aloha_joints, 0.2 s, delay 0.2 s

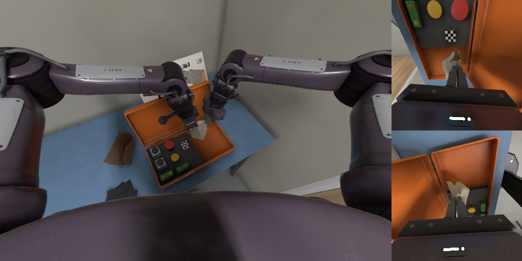R joints 93 32 -104 94 -65 6 43, 501 -74 196, 1 23 -97, -94 -33 -9, 3. L joints 94 20 -106 99 -64 -6 98, 481 1 193, 16 -15 -98, 93 35 10, 3. Torso joints 880. Base. Head -3 58. Camera 126 -4 726, 52 -3 -85, -5 -100 0
[1.649, 0.350, -1.858, 1.720, -1.117, -0.097, 1.702, 0.03, 1.616, 0.566, -1.818, 1.649, -1.131, 0.113, 0.746, 0.03, 0.880, 0.000, 0.000, 0.000, -0.049, 1.019]

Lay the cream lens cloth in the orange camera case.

[1.586, 0.221, -1.889, 1.534, -1.080, -0.165, 1.733, 0.04, 1.603, 0.534, -1.893, 1.454, -1.041, 0.177, 0.481, 0.04, 0.880, 0.000, 0.000, 0.000, -0.049, 1.018]
